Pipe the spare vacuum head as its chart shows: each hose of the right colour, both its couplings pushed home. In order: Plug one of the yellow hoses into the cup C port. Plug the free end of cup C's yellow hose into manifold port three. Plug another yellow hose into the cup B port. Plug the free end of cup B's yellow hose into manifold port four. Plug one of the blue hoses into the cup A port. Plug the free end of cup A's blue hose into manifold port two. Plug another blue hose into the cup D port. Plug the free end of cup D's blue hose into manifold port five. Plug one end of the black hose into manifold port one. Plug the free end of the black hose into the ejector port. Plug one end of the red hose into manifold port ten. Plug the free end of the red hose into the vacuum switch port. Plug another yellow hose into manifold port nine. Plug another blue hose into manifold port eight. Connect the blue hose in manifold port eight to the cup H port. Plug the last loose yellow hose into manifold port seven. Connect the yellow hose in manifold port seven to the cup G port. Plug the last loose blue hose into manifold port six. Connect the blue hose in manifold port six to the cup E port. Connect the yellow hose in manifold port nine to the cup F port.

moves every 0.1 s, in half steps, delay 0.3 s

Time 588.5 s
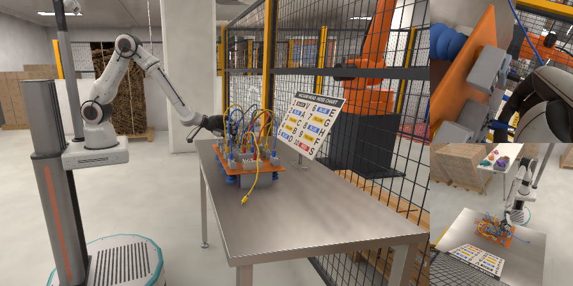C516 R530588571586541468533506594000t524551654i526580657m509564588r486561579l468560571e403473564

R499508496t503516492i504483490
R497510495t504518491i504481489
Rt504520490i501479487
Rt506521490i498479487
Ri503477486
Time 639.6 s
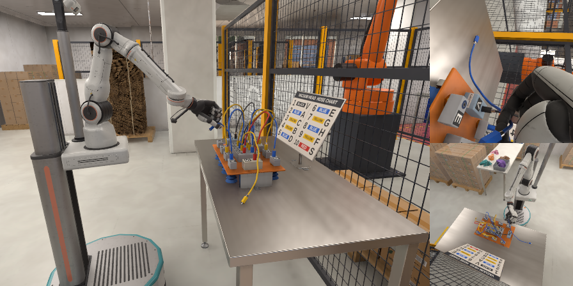C516 R508574580577562486518500598000t525560654i527574657m510564589r485561579l469560572e379462565

R508528494
R507524496502498501500
R505522497
R506520495500498500500
R506520495499498502500
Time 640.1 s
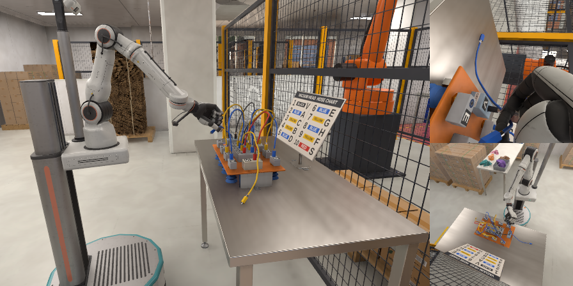C516 R510580579576563487516500599000t525560654i527574657m510564589r485561579l469560572e385464564

R503518497
R502516499t504522487
R503514497
hold
hold
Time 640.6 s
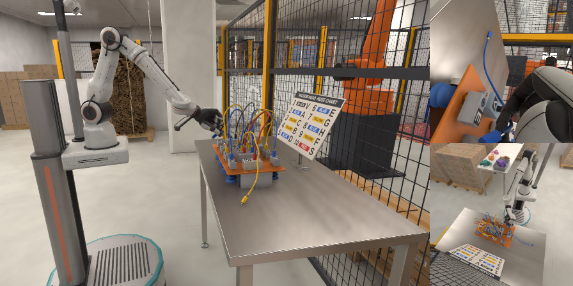C516 R512585578576564488515500599000t524560654i527574657m510564589r485561579l469560572e390466563

hold
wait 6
Rt503518491i504481488m500500501r500500501l501499501
R498500501t500500501i500500501m499501504r501497504l501498505
Rt497479509i496524509m500496510r500499507l501497509
Rt496468511i495532510m500495511r500498508l501498507
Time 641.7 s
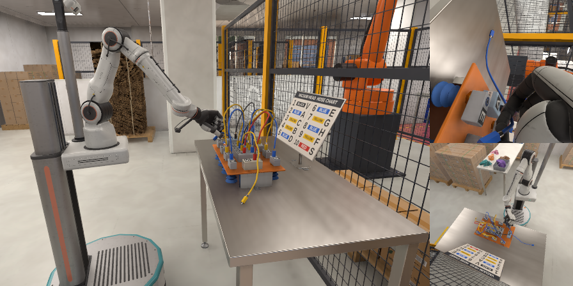C516 R512586578576564488515500599000t525560654i527574657m510564589r485561579l469560572e391467562

Rt495471509i495528507m500499510
Rt497484504i498513502m499502507r500500503l500500502
Rr500500503l500500502
Ri500501500m500500502r500500503l500500502
Rr500500503l501500502
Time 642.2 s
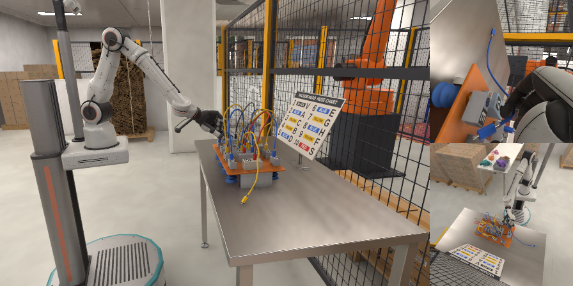C516 R512587578576564488515500599033t520529666i521605668m509561603r486558589l469556581e391467562

Rt502500500r500499502
Rr500499502l501499501
Rl500499501
hold
hold
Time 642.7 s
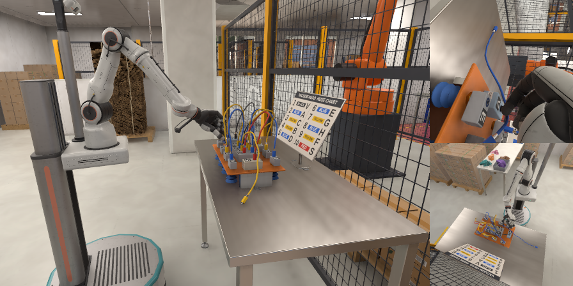C516 R512587578576564488515500599037t520526667i521607668m509562606r486558593l470556584e391467562

hold
Rl501500500
hold
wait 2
R498484506506510500500t502505490i502495490
R500470515513522500500t503510488i503489489
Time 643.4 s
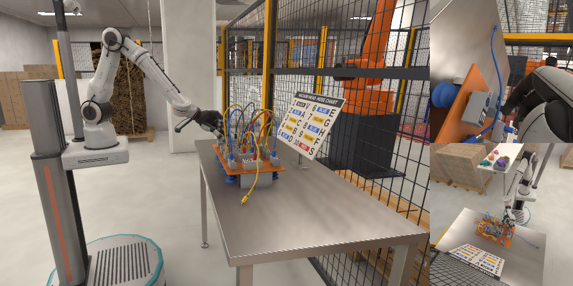C516 R512587578576564488515500599037t521526667i521607668m509562606r486557594l470555585e391467562

R498464535517530499500t502510490i502489491
R496466555523536498500t500501501i499500500
R496474572525536501500t501507497i501494497m500500497r500500497l500501498
R495486580526534503500t500498499i500497499m500501500r500500501l500501500
R496496586526530505500t500499498m500500501r500500501l500500501
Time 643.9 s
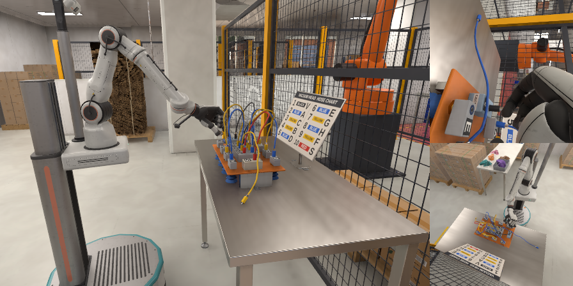C516 R512580585573566481536487592022t523536656i524597657m509562606r486557594l470555585e385464567

R498500591525528507500t500501500i500500501
R500504594526526510500t501507498i501495498m500500499r500500498l500500499
R501510596526524512500t500501500i500499500m500500499r500500499l501500500
R501512596525524514500t500502500i500498500
R501514596525524514500t500499501i499502501m500500501r500500501
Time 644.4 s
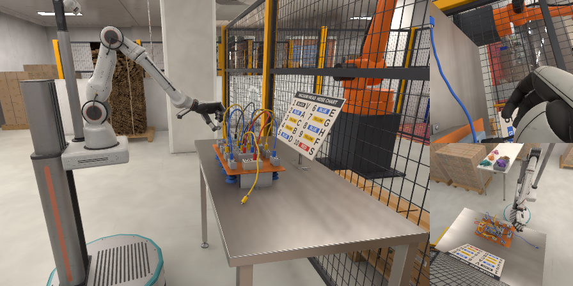C516 R511580608561576478563471572017t524539654i524593656m509562605r486557594l470556585e384464575

R501516596525524514500
R501520596525522516500
R502522594525522516500
R503524588524524517500
R502526586526524518500
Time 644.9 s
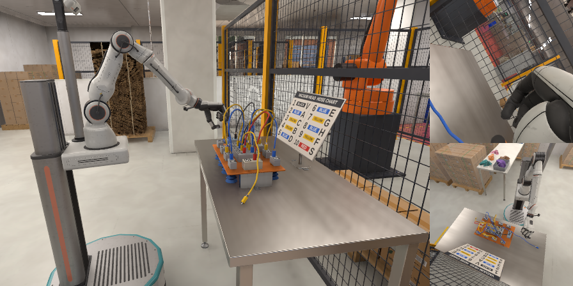C516 R511586634544589485582468548016t524540654i524593656m509562605r486557594l470556585e391469587

R503526582525524520500
R503530576525524520500
R505534570525524522500
R504538559522524523500
R505540547522524525500
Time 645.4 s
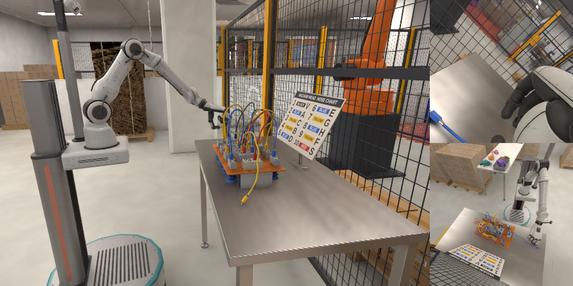C516 R511594659524597498595477520017t524540654i524593656m509562605r486557594l470556585e399477599

R504542537522522523500
R504534522517518520500
R502524509513512514500
R502510501
R499500496502502501500
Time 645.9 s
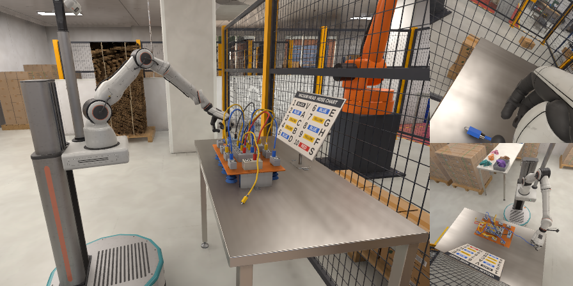C516 R511606672503599513600498497017t524540654i524593656m509562605r486557594l470556585e407487607

R499496498
hold
hold
hold
R499498496
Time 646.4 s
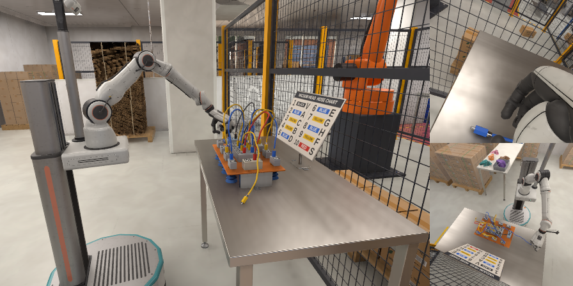C516 R512608673500599516600500494017t524540654i524593656m509562605r486557594l470556585e408488607

R500498494
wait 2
R501500498
R501512504500502500500
R502528509500506500500
R502542513500506500500
